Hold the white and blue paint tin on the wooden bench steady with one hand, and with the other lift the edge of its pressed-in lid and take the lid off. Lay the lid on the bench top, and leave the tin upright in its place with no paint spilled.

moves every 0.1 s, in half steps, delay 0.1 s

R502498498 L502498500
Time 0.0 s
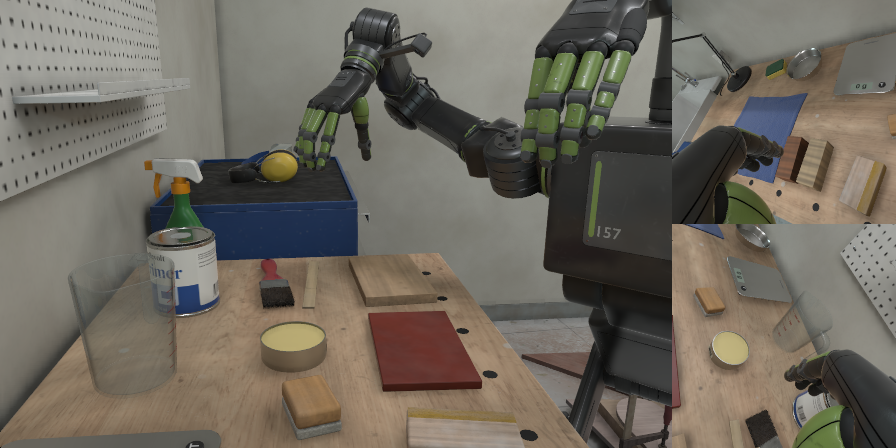C516 R504534466501600500434501424096t515488623i521606624m504606625r487607622l472604602e540518550 L552516377499600500566501575096t515512623i521394624m504394625r487393622l472396602e629494354

R502492498 L502494500
R502478500e500482500 L502480498e498482500
R502462500e502464502 L502462498e500464500
R502450498e500454500 L502450498e500452502
R502446498e498454498 L504446498e498452504
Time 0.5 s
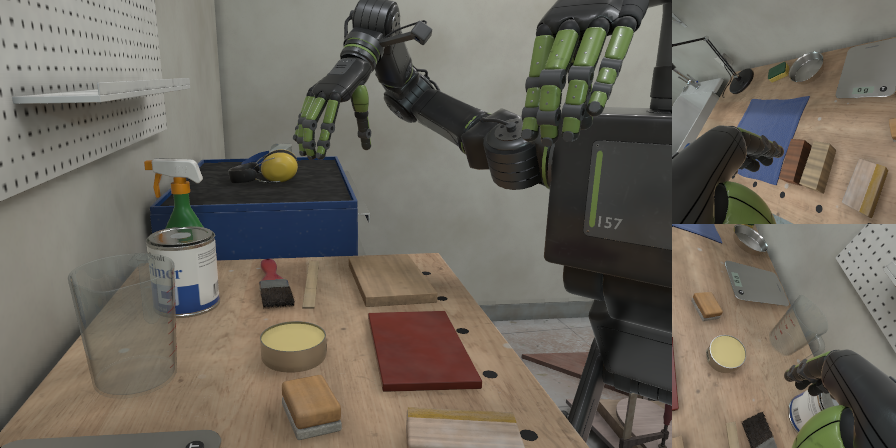C516 R504527466501600500434501425096t515488623i521606624m504606625r487607622l472604602e540511549 L552509377499600500566501575096t515512623i521394624m504394625r487393622l472396602e629487354

R502448498e498456498 L504448500e498454504
R502458498e500460500 L502458500e498460502
R504466500e502464502 L502468500e498464498
R504476500e504470506 L502478500e498470496
hold
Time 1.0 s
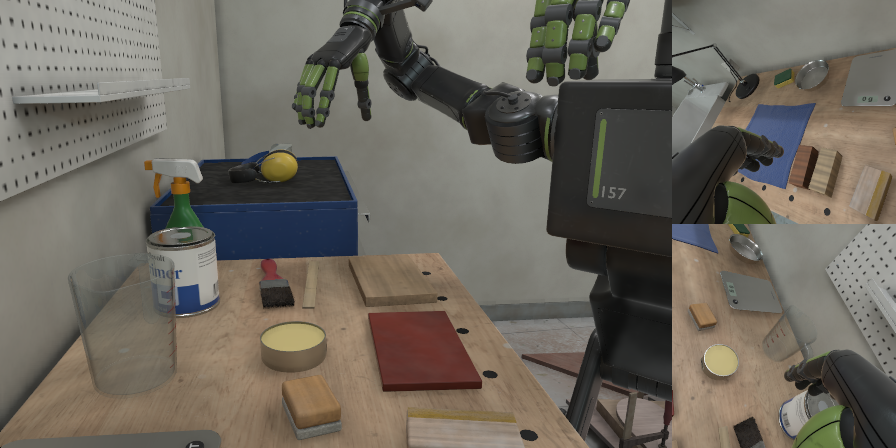C516 R504517466501600500434501424096t515488623i521606624m504606625r487607622l472604602e540501549 L552499377499600499566501575096t515512623i521394624m504394625r487393622l472396602e629477354

hold
R502498500
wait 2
Rt500499500i500502500
Rt500493497i500508496m500504498r500502499
Rt500485492i500517490m500513492r500509495l500505497
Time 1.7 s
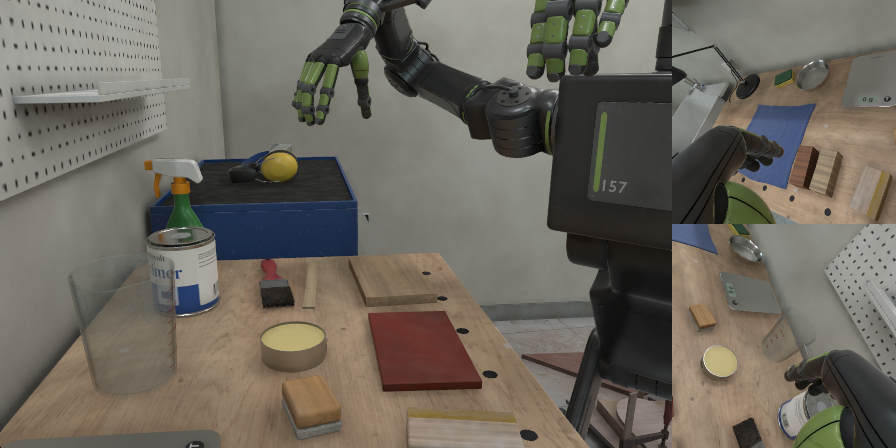C516 R503517466501600500434501425096t515488623i521606624m504606625r487607622l472604602e540500549 L552499377499600500566501575096t515512623i521394624m504394625r487393622l472396602e629476354

Rt499480487i500520487m500517489r500515491l499512491
Rt499482486i500519486m500517487r500516489l499515488
Rt500490491i500512489m500513490r500515488l498515486
Rt501495494i500505493m500508493r500511491
Ri500502497l499506492
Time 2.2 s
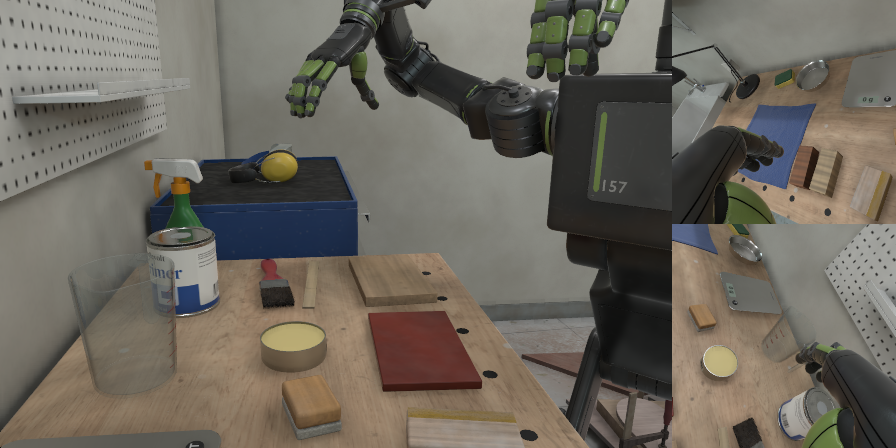C516 R503517466501600500434501424096t514465608i521629609m504628610r487627608l470621589e540500549 L552499377499600500566501575096t515512623i521394624m504394625r487393622l472396602e629476354

Rl499503496
Lt500501500i500498500
Lt500507497i500492496m500495498r500498499
Lt498515492i500486492m500487492r500491495l500495497
Lt500520488i500480487m500484489r500488492l499491494
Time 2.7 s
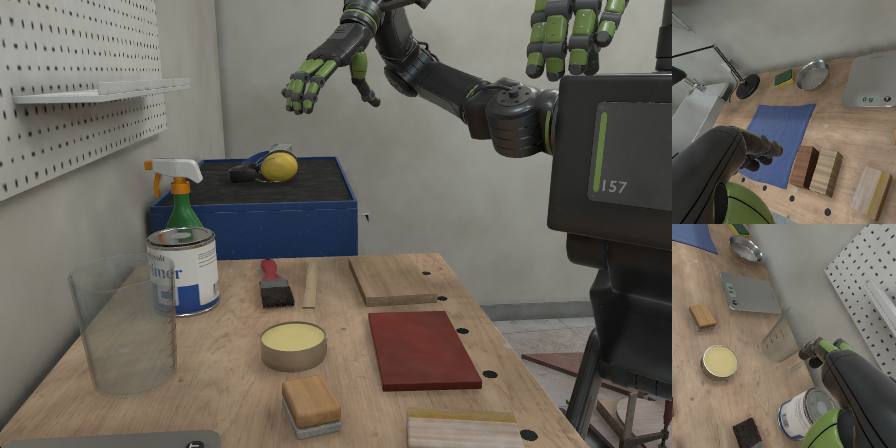C516 R503517466501600500434501424096t515464606i521630607m504630608r487631605l470623585e540500549 L552499377499600500566501575096t515518621i521390622m504389623r487391620l472395602e629476354

Lt499518487i500481485m500484488r500480485l498484486
Lt501511490i500488489m500491492l498484484
Li500494493m500491493r500490492
Lm500495496r500495496
Lt500500499l499495494
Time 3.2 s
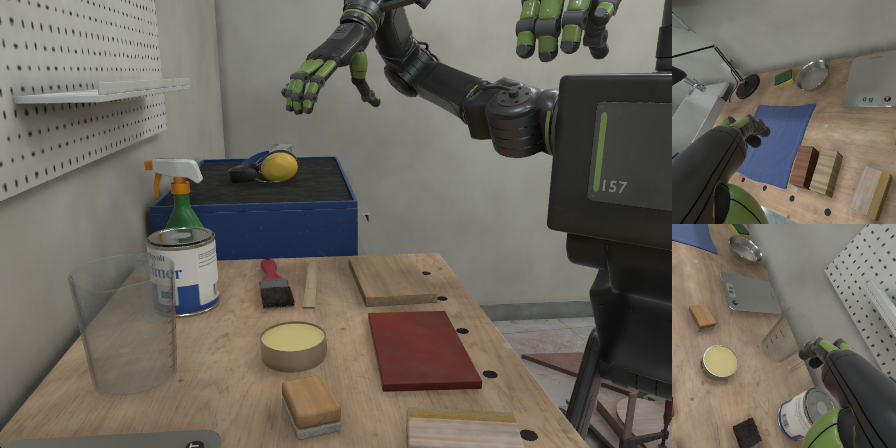C516 R503517466501600500434501425096t515464606i521630607m504630608r487631605l470624585e540500549 L552499377499600500566501575096t515536607i521371607m504371609r487371605l470378588e629476354

L500500496500498502500l499497496
L491508487502494508500l499497496
L474522468505488516500
L455540447508480528500l500499499
L438558430510474537500
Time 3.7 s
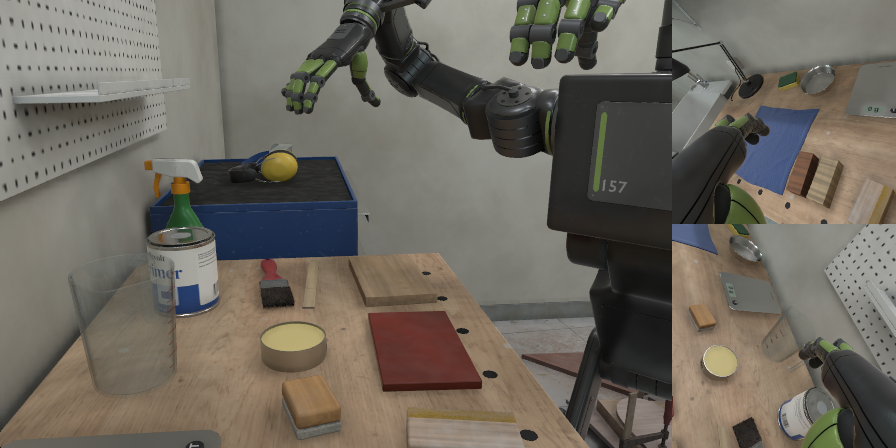C516 R504517466501600500434501425096t515464606i521630607m504630608r487631605l470624585e540500549 L546504371488599502558505581096t515536606i521371607m504370608r487369604l469375583e629481350

L431576418515470545500
L430590412517468549500
L439600418517472553500
L449610429517478553500e516596463
L463614446519484549500e524596468
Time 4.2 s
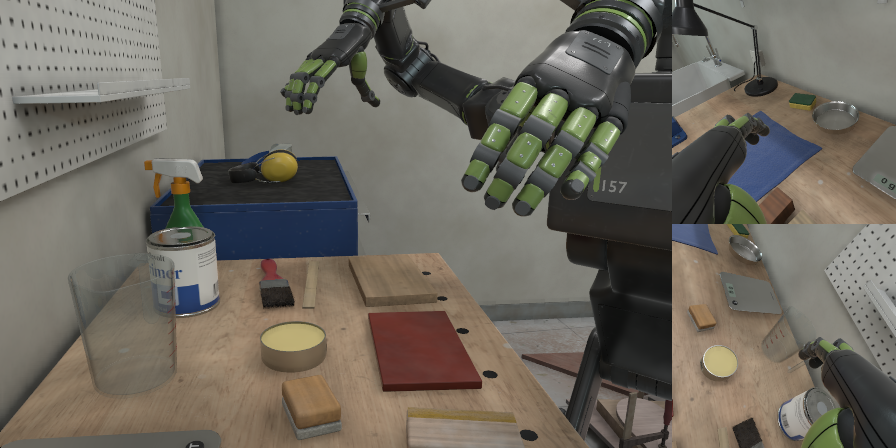C516 R503517466501600500434501425096t515464606i521630607m504630608r487631605l470624585e540500549 L528525351449586508534511593096t515536606i521371607m504370608r487369604l469375583e629499341

L476614465521490543500e523592477
L489608487522496537500e525588482
L500592500520500529500e529574488
L507576510517502521500e526560492
L507552510513504515500e516538497
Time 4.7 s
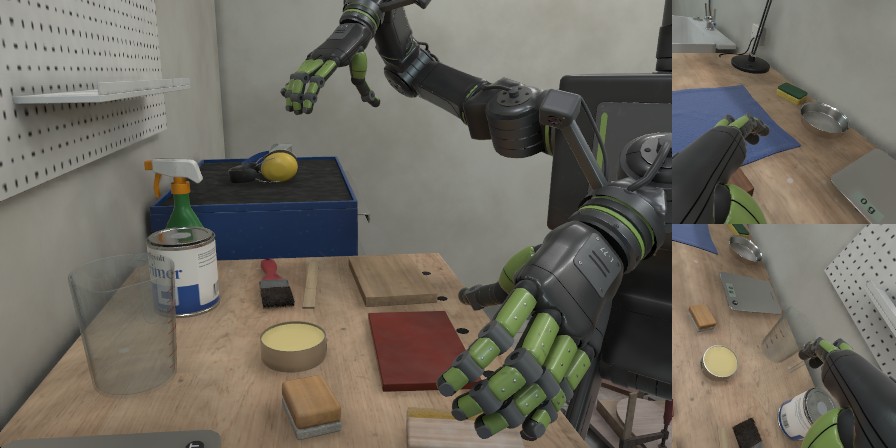C516 R503517466501600500434501425096t515464606i521630607m504630608r487631605l469624585e540501549 L522554346423561520527502596096t515536606i521371607m504370608r487369604l469375583e637525335

L506528508
hold
hold
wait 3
L504496500
L504494500
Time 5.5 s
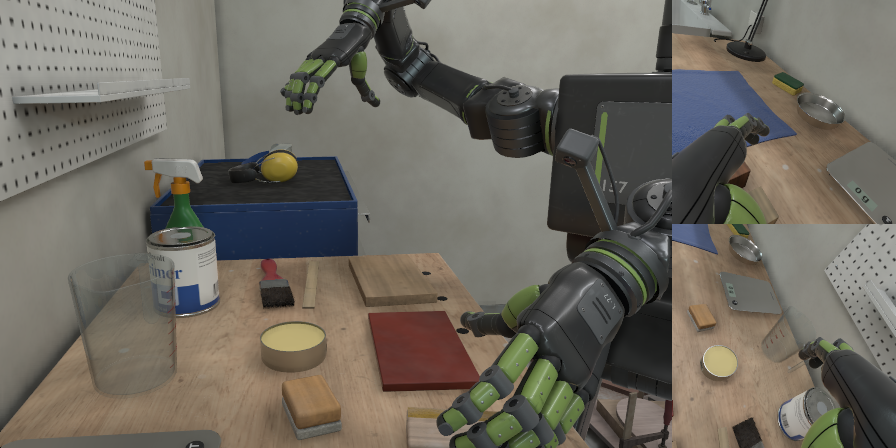C516 R503517466501600500434501425096t515464606i521630607m504630608r487631605l469624584e540501549 L522557347422558523528500596096t515536606i521371607m504370608r487369604l469375583e639528334

hold
hold
hold
R500498500500502500500
R486502503498506498500e494508498
R466506506496512496500e484520497
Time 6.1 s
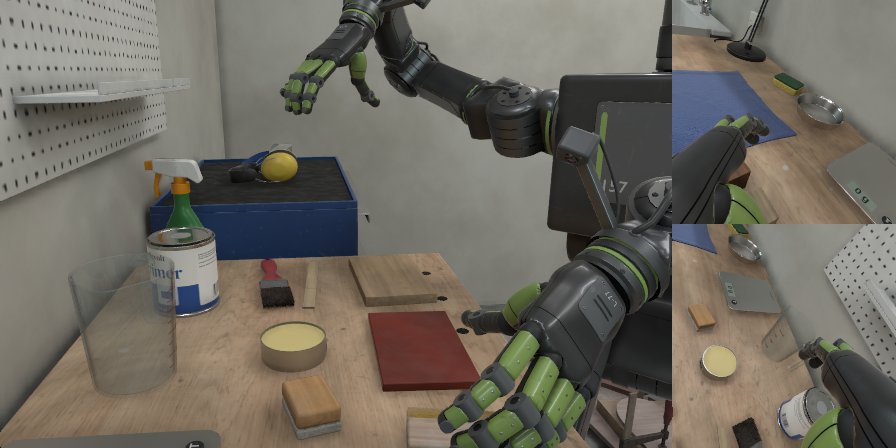C516 R502517466501600500433501426096t515464606i521630607m504630608r487631605l469624584e540501549 L522557347422558523528500596096t515536606i521371607m504370608r487369604l469375583e639528334

R444516509494520494500e469536492
R423526511493528490500e457546485
R408540510495534488500e450550477
R404550504497538488500e448546469
R404558498503538490500e443546461 L504498500
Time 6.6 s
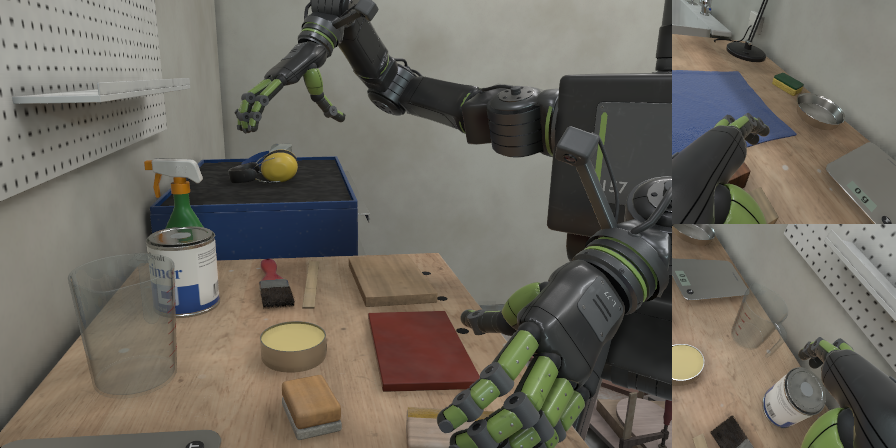C516 R484525468509599494418504443096t515464606i521630607m504630608r487631605l469624584e531510546 L522557347422558523528500596096t515536606i521371607m504370608r487369604l469375583e639528334

R407562492507538492500e441540454
R413560487512538495500e443532447
R423554485516534499500
R435544486516530501500
R449530489514526503500e465510452
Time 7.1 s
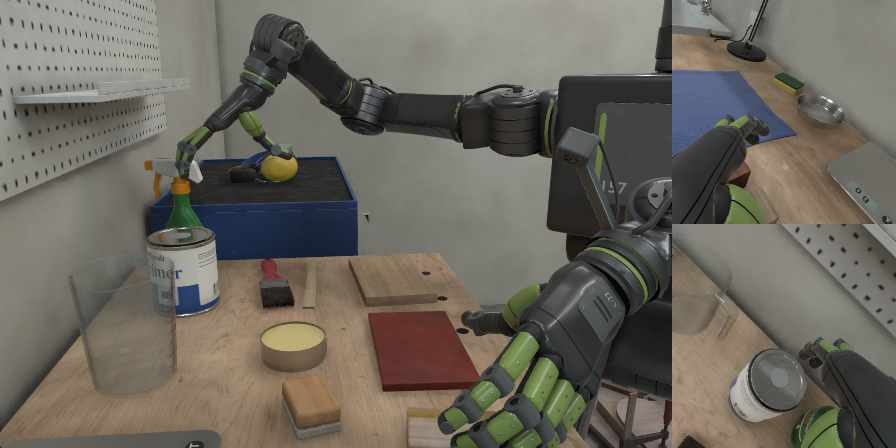C516 R458542465514599500404513476096t515464606i521630607m504630608r487631605l469624584e514520531 L522557347422558523528500596096t515536606i521371607m504370608r487369604l469375583e639528334

R465520492512520505500e476500465 Le498498498
R482510493510510505500e487498477
R494502496504504504500e493500486
R500498500
hold
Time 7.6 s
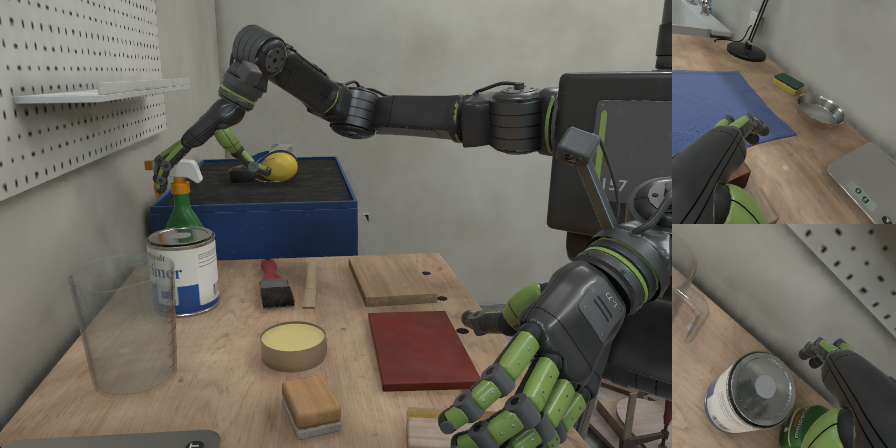C516 R452545464512599505402512487096t515464606i521630607m504630608r487631605l469624584e511521526 L522557347422558523528500596096t515536606i521371607m504370608r487369604l469375583e639527334

R504496502500500500500
R504498500t500502502i500497502m500498502r500497503l501497503
R500500498t500504505i500495505m500495505r500494505l501496504
R494504496
R484510493t500503504i500496504m500496504
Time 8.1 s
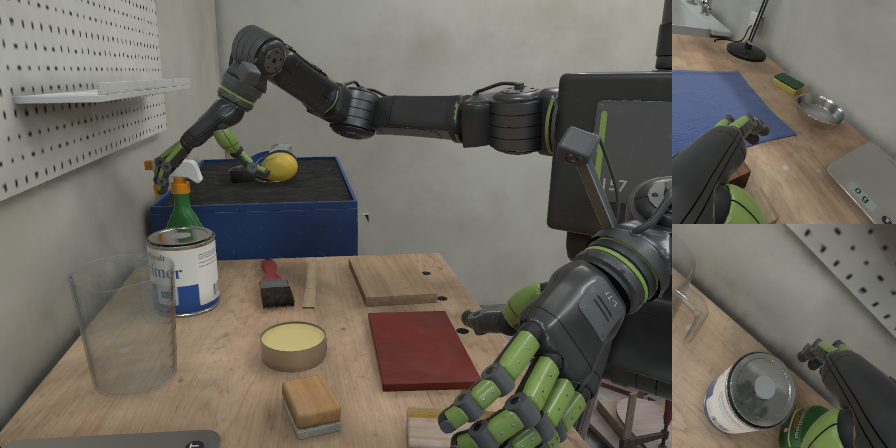C516 R452546464512599505402512487096t515467610i521626611m504627612r487626609l471619591e510521525 L522557347422558523528500596096t515536606i521371607m504370608r487369604l469375583e639527334

R475518490t500503502i500497502m500498501
R469522486t500499499i500499501m500499501
R467524486t500499499
R471526488t500500501
R477528491
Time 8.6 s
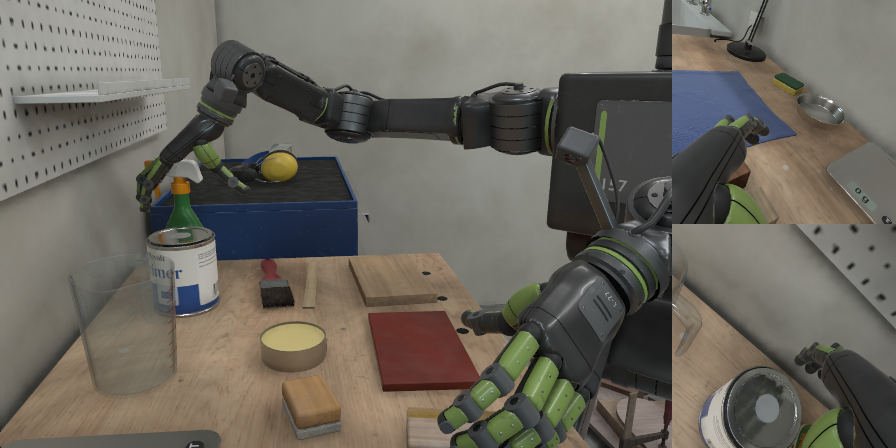C516 R443552460512599505402513486096t515468611i521624613m504625614r487625610l471618591e507523520 L522557347422558523528500596096t515536606i521371607m504370608r487369604l469375583e639527334

R486530495
R494532498
R502530498
R504528500
R506524502
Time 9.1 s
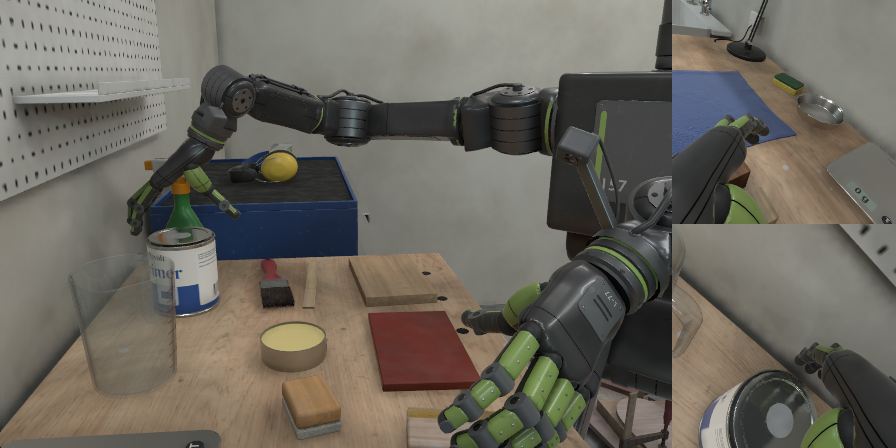C516 R441561460512599505402512486096t515469613i521624613m504625614r487625610l471618591e507524520 L522557347422558523528500596096t515536606i521371607m504370608r487369604l469375583e639527334

R508518501
R508512501
R508506501
R506502500
hold
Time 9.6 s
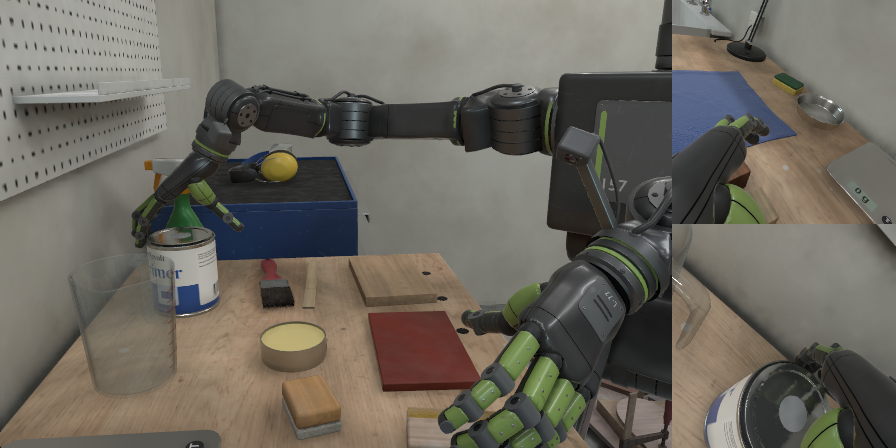C516 R442565460512599505402512487096t515469613i521624613m504625614r487625610l471618591e508524521 L522557347422558523528500596096t515536606i521371607m504370608r487369604l469375583e639527334

hold
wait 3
R504494502
R506492502
hold
R504496500
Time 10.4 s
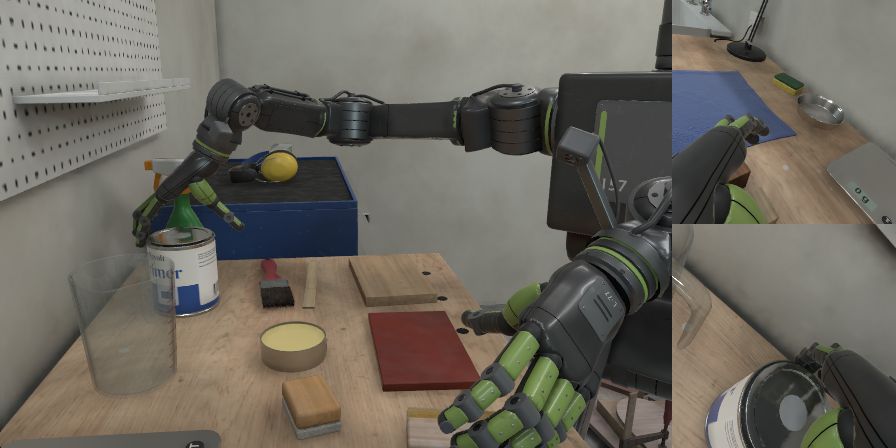C516 R442564460512599505402512486096t515469613i521624613m504625614r487625610l471618591e508524521 L522557347422558523528500596096t515536606i521371607m504370608r487369604l469375583e639527334

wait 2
Rt500507504i500486509m500487508r500488509l501488510
Rt500513507m500487509r500487509
Rm500490507r500487508l501488509
Ri500501498m500503497r500486505l500488507
Rt500503502r500488503l500491505
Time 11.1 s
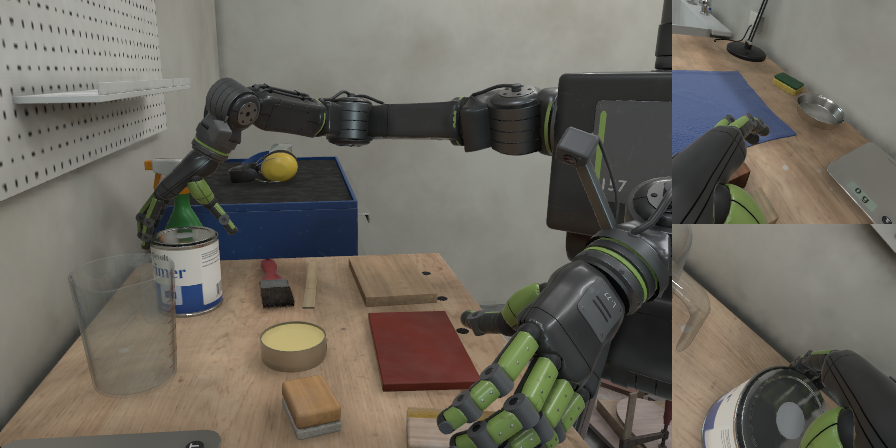C516 R442564460511599505402512486096t515482619i521614619m504616621r487611619l472604602e508524521 L522557347422558523528500596096t515536606i521371607m504370608r487369604l469375583e639527334

Rt500503502r500501500
Rt500506503
Rt500511504
Rt500511503
Rt500504501m500499500r500503498l500511493
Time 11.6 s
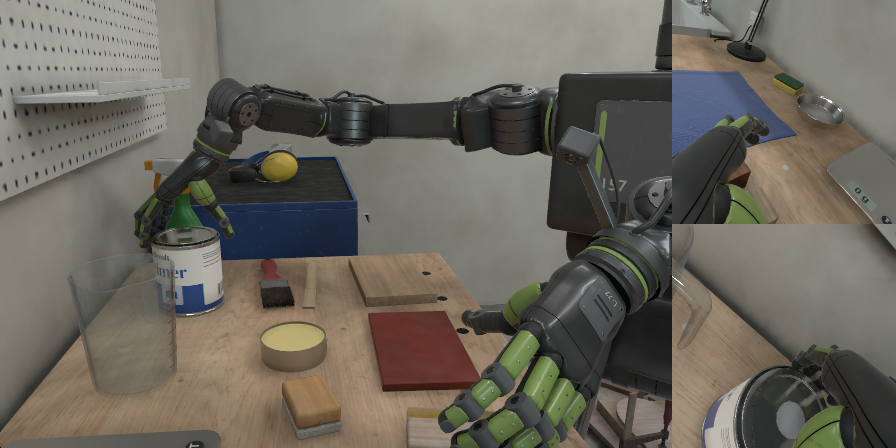C516 R442564460512599505402512487096t515492624i521619615m504622616r487612619l472598606e508524521 L522557347422558523528500596096t515536606i521371607m504370608r487369604l469375583e639527334

Rt500509502i499494503m500495502l500514491
Rt500530502i499484506m500490503
Rt502553495i499474507m500485503r501499500
Rt500485496i500504498m500493506r501489504l500490507
Rt500498499i500497501m500500501r500499500l500500501
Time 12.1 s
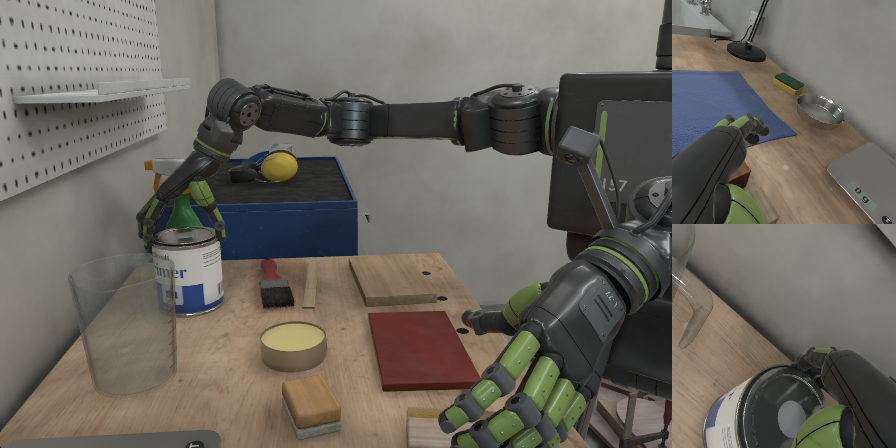C516 R443565460512599505402513486096t515503626i521614618m504615618r487614617l472612597e508524521 L522557347422558523528500596096t515536606i521371607m504370608r487369604l469375583e639527334

Rt500524499i499485505m501493502r500497501
Rt502552493i499474506m501488500
Rt503552492i499475505m500487501r500494502
Ri499473506m500485502
Rt503556492i499464508m501477506r501493502l500493505
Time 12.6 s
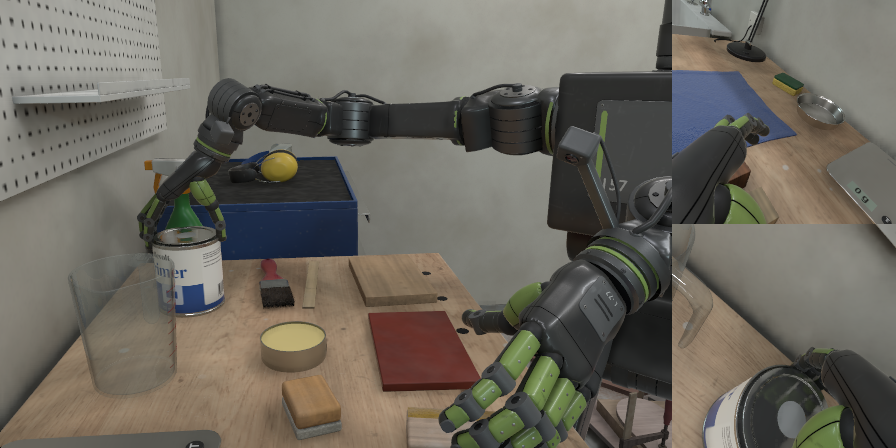C516 R443565460512599505402512486096t516503625i521613618m503615619r487611618l472611597e508524521 L522557347422558523528500596096t515536606i521371607m504370608r487369604l469375583e639527334

Rm501476505
Rt502557491
Ri499465506m501478503
R508498500 Lt500493507i500512510m500512510r500512510l503510511
R508494500 Lt500488510
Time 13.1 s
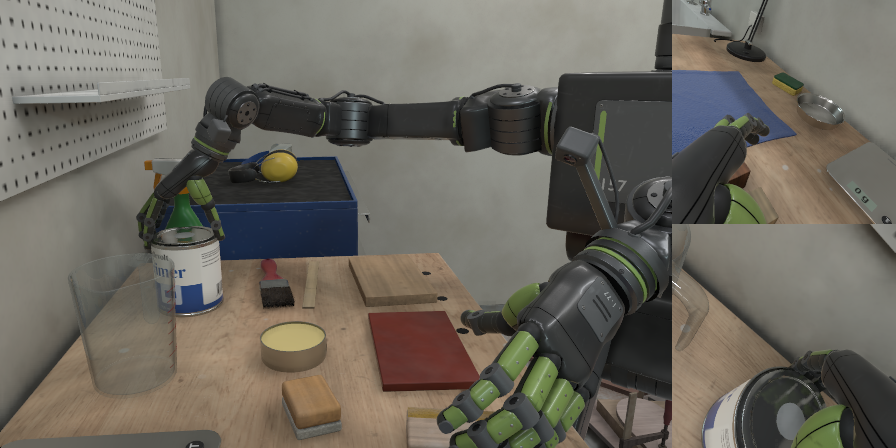C516 R442564460512599505402512487096t515501626i521611621m503613622r487610619l472604602e508524521 L522557347422558523528500596096t515536606i521371607m504370608r487369604l469375583e639527334

R512486499 Li500512509m500512509r500512510l502510510
R516474501 Lt500492506
R528464502500498502500t503559490i498468505 Lt501493504i500505502m500503500r500503502
R544466505502496500500t499469500i500489500m500487502r500476502l500487506 Lt500505496i500501501m500501501
R554458503500494500500t498448505i500505499m500499501r499488501l500492504 Lt500503497
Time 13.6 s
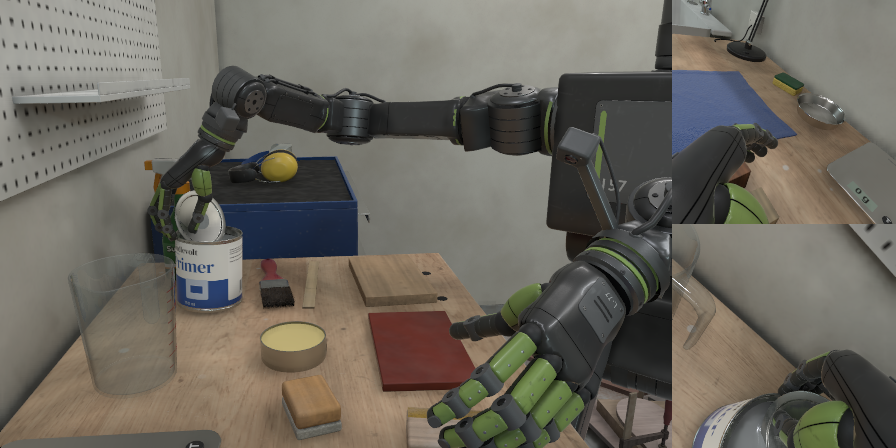C516 R446559460512599505402512485018t518556618i520584626m504592624r488604620l472604603e508523522 L522557347422558523528500596096t515522618i521385618m504384618r487383616l472386595e639527334

R552466499500492500500t498447504i501514499m500506501r499497501l500496502 Lt500502498
R530484498 Lt500499501
Ri500507500r500505500 Lt500497502
Lt500483506i500510503m500506501
Lt500501499i500499500m500499500
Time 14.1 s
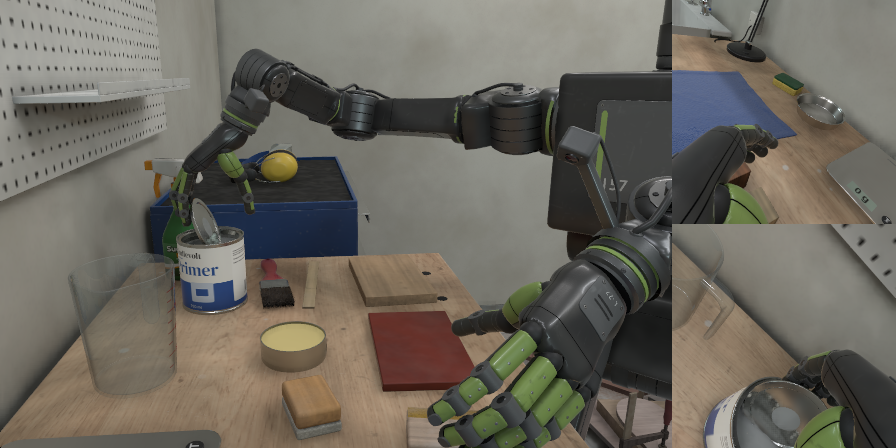C516 R454554460512599506402512482084t515498625i521597625m504597626r487597622l472597606e511522526 L522557347422558523528500596096t515521618i521386619m504385620r487383616l472386595e639527334

Rt500499500 Lt500502500i500498500m500499500
Lt500507498i500495498
Lt501502499i500499499
Lt500500499
hold
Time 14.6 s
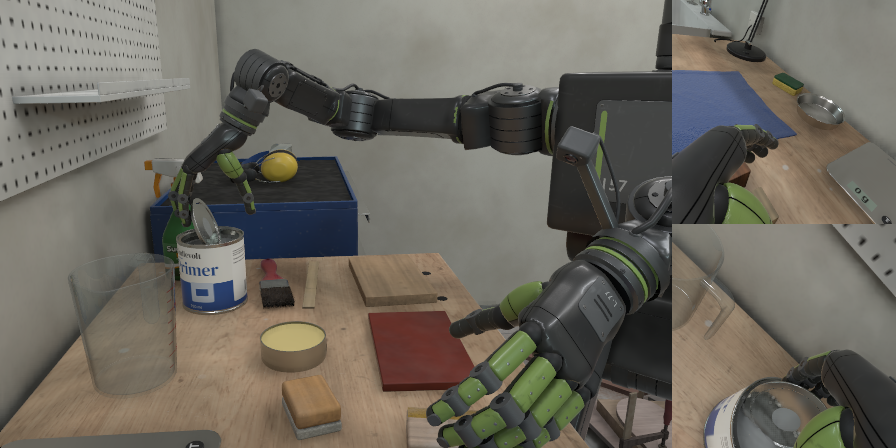C516 R454554460512599506402513482085t515497624i521597626m504597626r487597622l472598606e511522526 L522557347422558523528500596096t516522617i521385618m504384620r487383616l472386595e639527334

Lt499500500
hold
hold
hold
hold
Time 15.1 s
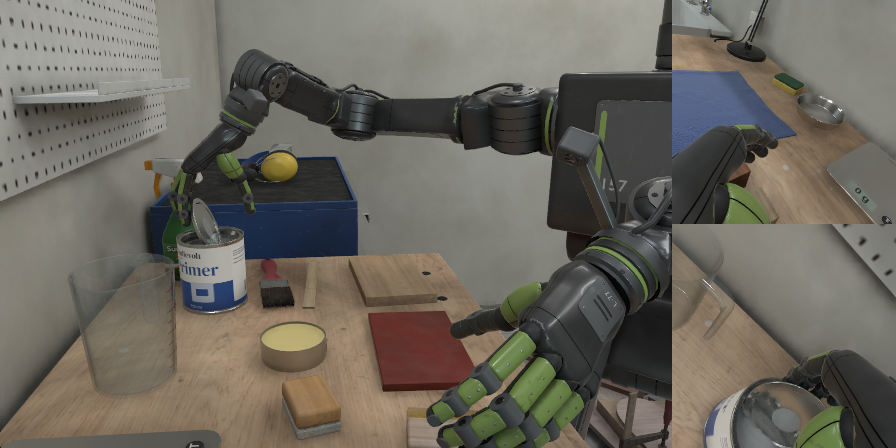C516 R453554460512599506402513482085t515497624i521597626m504597626r487597622l472598606e511522526 L522557347422558523528500596096t515522617i521385618m504384620r487383616l472386595e639527334

hold
hold
hold
hold
hold
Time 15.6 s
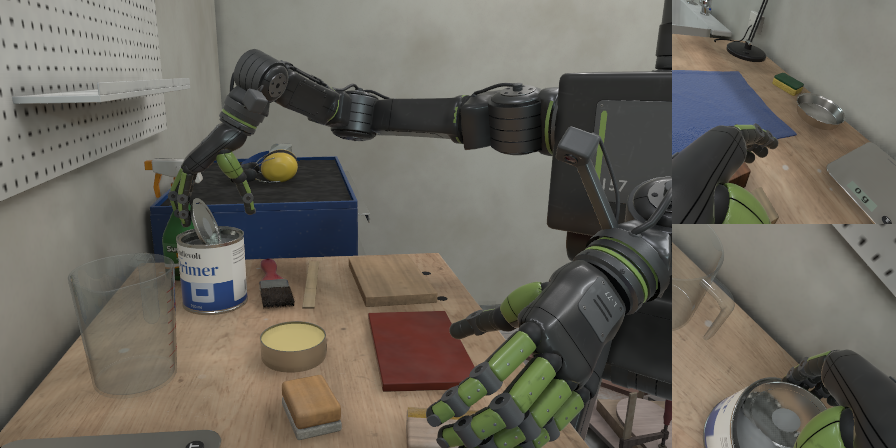C516 R453554460512599506402513482085t515497624i521597626m504597626r487597622l472598606e511522526 L522557347422558523528500596096t515522617i521385618m504384620r487383616l472386595e639527334

hold
hold
hold
hold
hold
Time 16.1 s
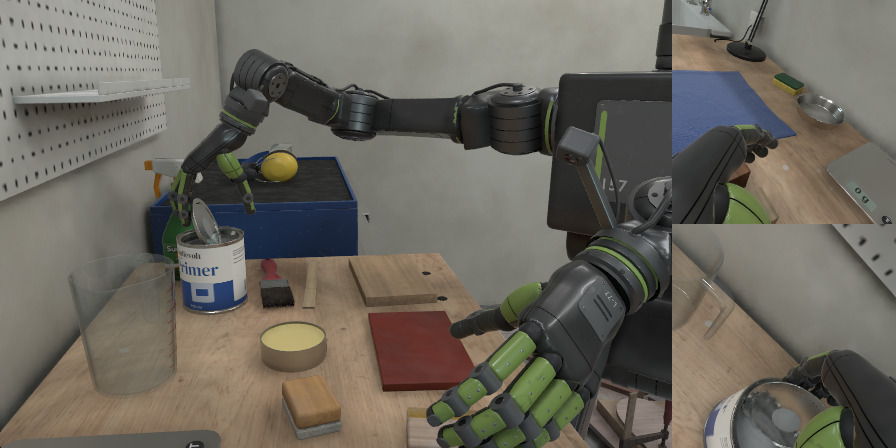C516 R454554460512599506402513482085t515497624i521597626m504597626r487597622l472598606e511522526 L522557347422558523528500596096t515522617i521385618m504384620r487383616l472386595e639527334

hold
hold
hold
hold
hold
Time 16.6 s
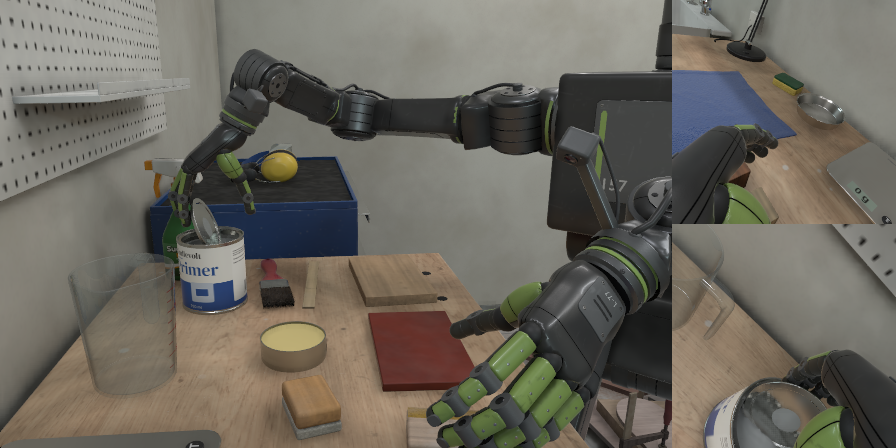C516 R454554460512599506402513482085t515497624i521597626m504597626r487597622l472598606e511522526 L522557347422558523528500596096t515522617i521385618m504384620r487383616l472386595e639527334

R502496500t500503500i500497500m500497500r500497500
R500496502500502500500t500512500i500489500m500488500r500488500l501493503
R496494502500504500500i500489500
R494494502500506500500t500511500i500489500m500488500r500488500l501492503
R490492503500508500500t500510500i500489500m500488500r500488500l500489501
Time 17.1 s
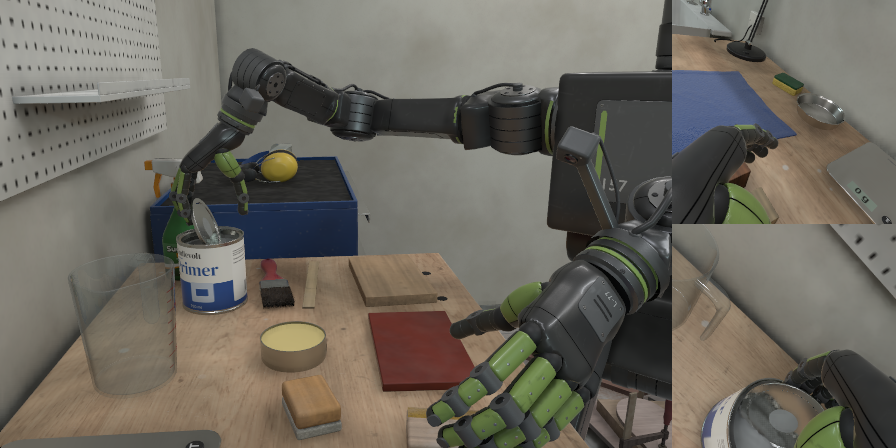C516 R452554460512599506402513484062t515508625i521585626m504585626r487585622l473591609e510522525 L522557347422558523528500596096t515522617i521385618m504384620r487383616l472386595e639527334

R488490505500510500500t500510500i500489500m500488500r500488500l500488500
R488490505500510500500t500510500i500488500m500488500r500488500l500489500
R490492505500508500500t500509500i500494500m500494500r500494500l500490500
R490494503500508498500t500504500i500495500m500496500r500496500l500495500
R492494502t501512497i500492498m500495498l500495500
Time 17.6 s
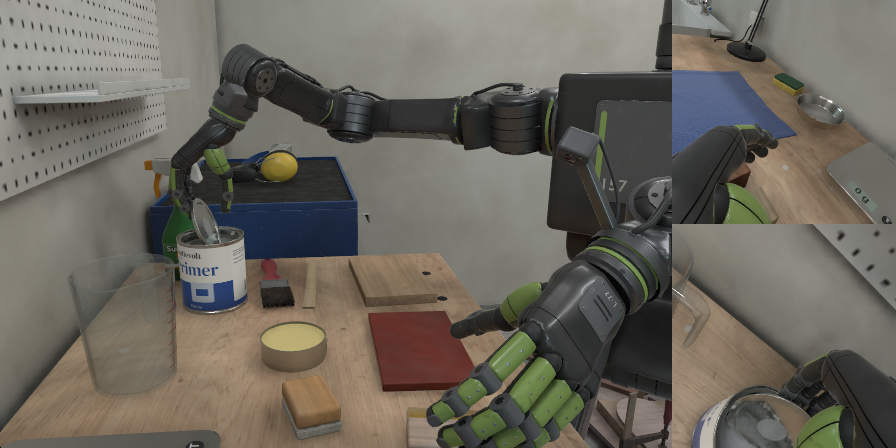C516 R449552461513599504401513492036t515521625i521572626m504571626r487571622l473575609e509522523 L522557347422558523528500596096t515522617i521385618m504384620r487383616l472386595e639527334

R496494502500504500500t500503500i500498500m500499500l500498500
R498494502500504502500t501513497i500493498m500496499
Rt499497501i500502501m500501501
Rm500501500
Ri500504501
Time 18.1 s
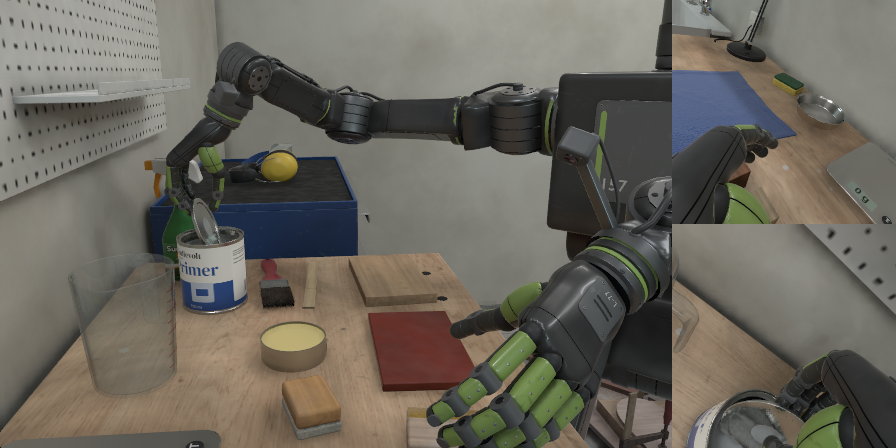C516 R447552461513599504401514495026t515527624i521567625m504568625r487570622l473572609e508523521 L522557347422558523528500596096t515522617i521385618m504384620r487383616l472386595e639527334

hold
hold
hold
hold
hold
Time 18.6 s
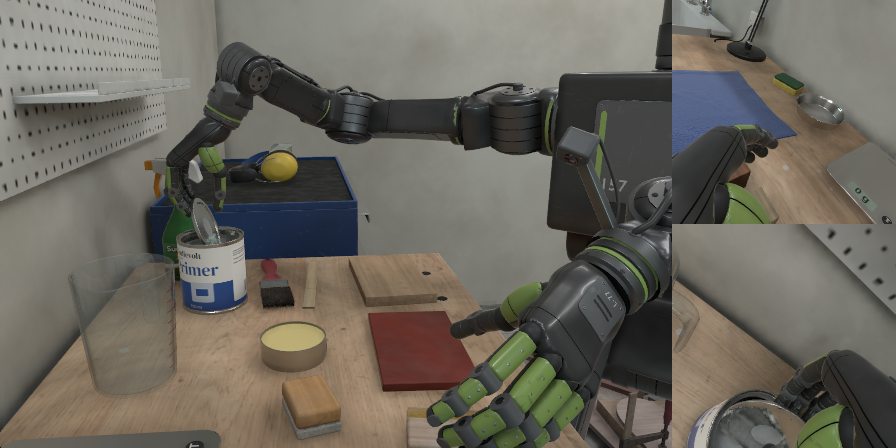C516 R447552461513599504401514495030t515524624i521569625m504569625r487570622l473572609e508523521 L522557347422558523528500596096t515522617i521385618m504384620r487383616l472386595e639527334

R500498500
R496498500
R494498500
R492498500
R492498500
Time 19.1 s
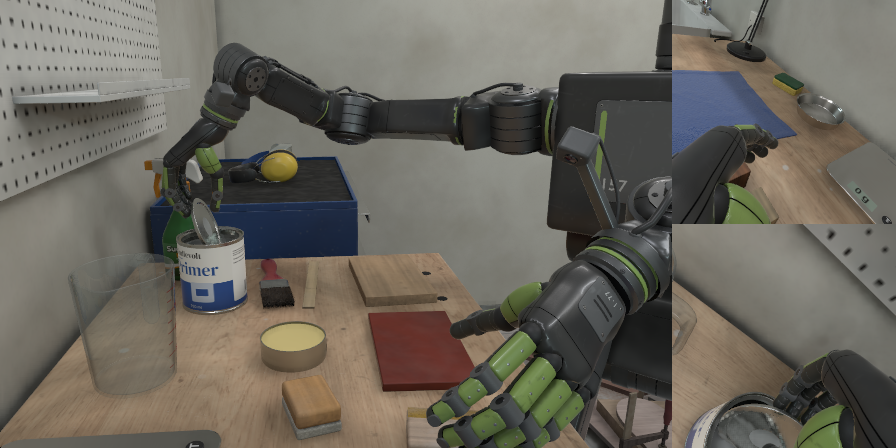C516 R446552461513599504401514495030t515524624i521569625m504569625r487570622l473572609e507523520 L522557347422558523528500596096t515522617i521385618m504384620r487383616l472386595e639527334

R494500502
R494500500500500500500
R492500500
R492498500
R494498500
